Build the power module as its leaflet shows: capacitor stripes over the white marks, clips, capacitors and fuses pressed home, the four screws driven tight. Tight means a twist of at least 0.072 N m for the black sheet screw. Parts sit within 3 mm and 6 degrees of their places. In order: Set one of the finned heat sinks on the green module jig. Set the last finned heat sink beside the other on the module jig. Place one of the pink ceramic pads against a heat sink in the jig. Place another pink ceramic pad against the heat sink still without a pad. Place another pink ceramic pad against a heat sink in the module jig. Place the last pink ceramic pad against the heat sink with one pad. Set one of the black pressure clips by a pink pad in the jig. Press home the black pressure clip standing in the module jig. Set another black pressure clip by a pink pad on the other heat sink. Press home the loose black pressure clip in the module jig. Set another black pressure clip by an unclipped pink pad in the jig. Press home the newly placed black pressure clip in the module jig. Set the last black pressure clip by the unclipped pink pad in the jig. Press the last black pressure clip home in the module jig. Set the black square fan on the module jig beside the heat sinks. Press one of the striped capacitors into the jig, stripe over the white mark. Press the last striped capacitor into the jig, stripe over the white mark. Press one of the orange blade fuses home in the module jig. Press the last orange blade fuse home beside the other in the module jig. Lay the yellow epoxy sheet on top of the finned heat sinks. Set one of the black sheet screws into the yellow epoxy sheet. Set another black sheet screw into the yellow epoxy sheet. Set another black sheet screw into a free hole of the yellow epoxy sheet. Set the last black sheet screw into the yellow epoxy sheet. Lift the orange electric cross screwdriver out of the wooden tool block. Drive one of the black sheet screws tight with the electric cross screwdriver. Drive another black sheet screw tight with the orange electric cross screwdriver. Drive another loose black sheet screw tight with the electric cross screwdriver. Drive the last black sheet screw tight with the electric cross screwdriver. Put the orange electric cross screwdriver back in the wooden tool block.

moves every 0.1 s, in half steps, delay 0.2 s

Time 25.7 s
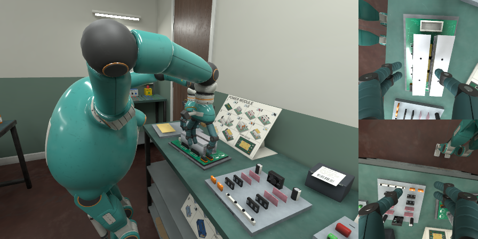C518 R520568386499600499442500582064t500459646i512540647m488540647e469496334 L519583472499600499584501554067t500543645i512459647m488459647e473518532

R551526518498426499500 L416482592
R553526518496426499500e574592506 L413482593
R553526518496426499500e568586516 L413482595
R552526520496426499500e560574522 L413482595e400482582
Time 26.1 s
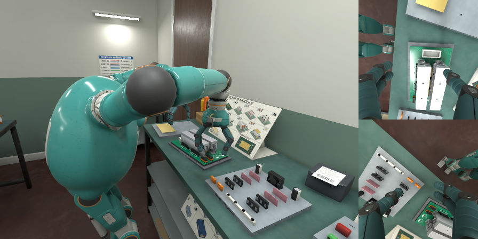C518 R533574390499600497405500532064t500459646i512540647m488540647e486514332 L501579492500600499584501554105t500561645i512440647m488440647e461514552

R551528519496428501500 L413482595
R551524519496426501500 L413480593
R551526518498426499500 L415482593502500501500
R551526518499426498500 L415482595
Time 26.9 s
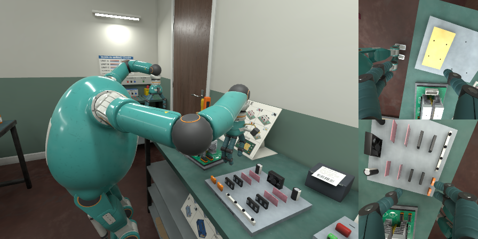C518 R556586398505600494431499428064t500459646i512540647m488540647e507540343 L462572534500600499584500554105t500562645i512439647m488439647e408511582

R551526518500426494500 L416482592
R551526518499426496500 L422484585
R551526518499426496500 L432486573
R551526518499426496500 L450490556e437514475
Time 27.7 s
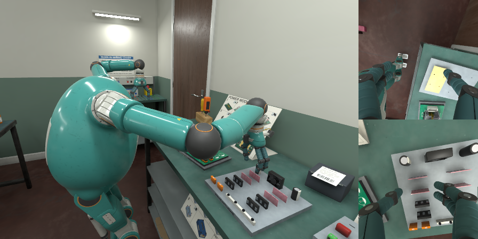C518 R579598407512599504535499406064t500459646i512540647m488540647e516549354 L433566566500600500584500554105t500562645i512439647m488439647e360516572

hold
R500500500 L500500500
R498500499
hold
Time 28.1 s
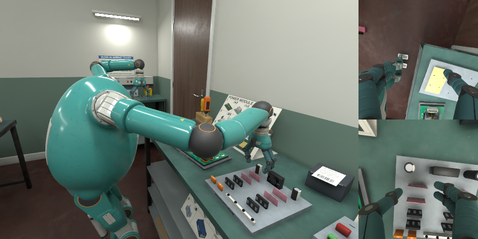C518 R583600408512599505554498416064t500459646i512540647m488540647e518551358 L433565567500600500584500554105t500562645i512439647m488439647e359516572

hold
R500518500
R501534502
R501540502498500499500
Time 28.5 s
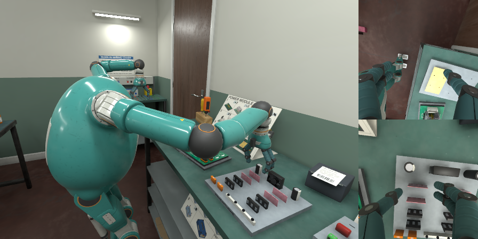C518 R583600408512599506553498415064t500459646i512540647m488540647e518551358 L433565567500600500584500554105t500562645i512439647m488439647e359516572

R501534502498500499500
R499528502
R499520502
R500510500
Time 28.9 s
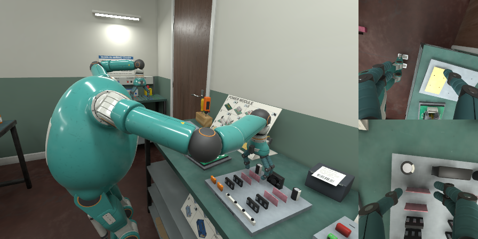C518 R583609409512599505553497416064t500459646i512540647m488540647e518554359 L433566566500600500584500554105t500562645i512439647m488439647e359516572

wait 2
R500500500
Rt500504500i500496500m500496500
Rt500505500i500495500m500495500
R500502500t500505500i500495500m500495500
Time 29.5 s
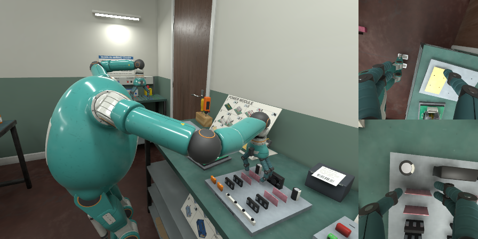C518 R583610409512599505553497416064t500459646i512540647m488540647e518555359 L433565566500600500584500554105t500562645i512439647m488439647e359516572

Rt500501500i500499500m500499500
Rt500504500i500497500m500497500
Rt500502500
Rt500504500
Rt500505499i500497500m500496500
hold
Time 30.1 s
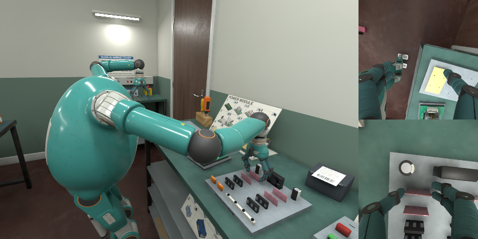C518 R583611408512599505553497416053t500465646i512534647m488535647e518555359 L433565566500600500584500554105t500562645i512439647m488439647e359516572

Rt500505499i500496499m500494499
Rt500504499m500495499
Rt500502500i500499500
R500498500m500496500
R500490500t500501500i500502501m500497500
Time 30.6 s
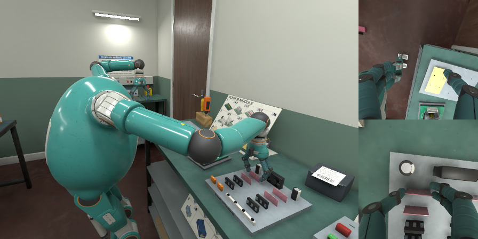C518 R583611409512599505553497416049t500466645i512530646m488535647e518555359 L433565567500600500584500554105t500562645i512439647m488439647e359516572

R500484500
R500488500i500501500
hold
Rt500501500
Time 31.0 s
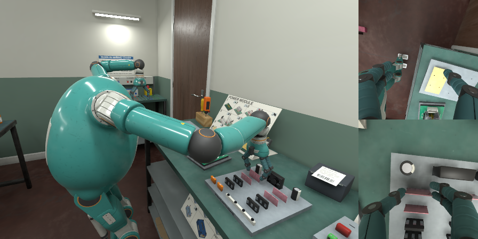C518 R583609409512599505553497416051t500466646i512531647m488535647e518554359 L433565566500600500584500554105t500562645i512439647m488439647e359516572

Ri500501500
R500498500
R500488500
R500472500
R499440502
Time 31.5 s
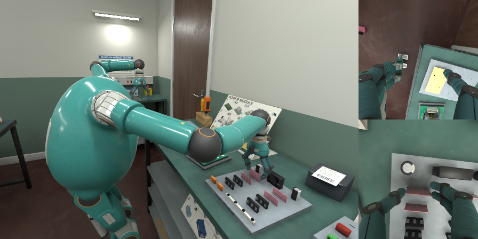C518 R583608409512599505553497416051t500465646i512532647m488535647e518554359 L433565566500600500584500554105t500562645i512439647m488439647e359516572

R496416505
R491418516499500502500
R481436534497498503500t500502500
R469460560496496507500
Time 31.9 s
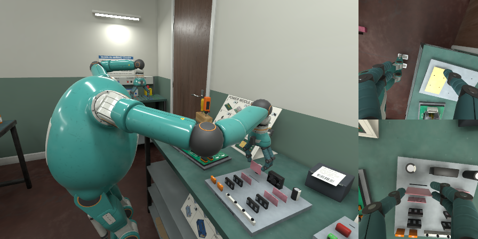C518 R583599409513599505553497415051t500465646i512532647m488535647e519549359 L433565566500600500584500554105t500562645i512439647m488439647e359516572

R459478581495494509500
R449488599495494511500
R442492610495494511500e527484571
R440494616494494513500e525468577
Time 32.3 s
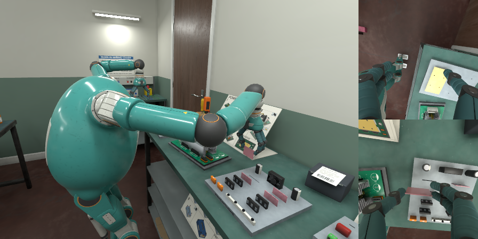C518 R576586421508600503556498417051t500465646i512532647m488535647e522546366 L433566566500600500584500554105t500562645i512439647m488439647e359516572

R440492616494492513500e521462584
R440494616494492513500e516462591
R440492616495494511500e510470597
R440494614494494513500e504474604
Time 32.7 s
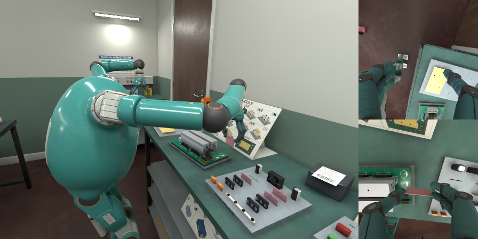C518 R563585446499600498560499420051t500465646i512532647m488535647e528541383 L433566566500600500584500554105t500562645i512439647m488439647e359516572

R442492614496492513500e495476607
R444492608497492511500
R446496601495494509500t500501500e479488602
R456508583496496507500e478486587
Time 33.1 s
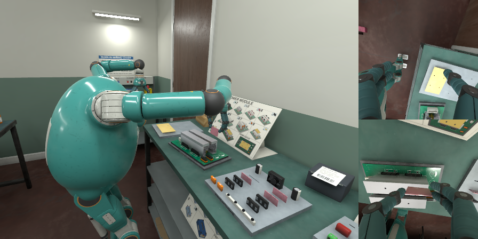C518 R550583472490599493564501423051t500465646i512532647m488535647e529534407 L433566566500600500584500554105t500562645i512439647m488439647e359516572

R468518564498496506500
R480540540501498504500
R490560520
R498562508
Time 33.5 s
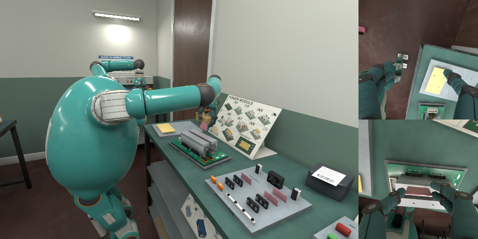C518 R540584491485598489567502426052t500465646i512532647m488535647e524532426 L433565567500600500584500554105t500562645i512439647m488439647e359515572

R499550502
R500530500
R500510500
hold
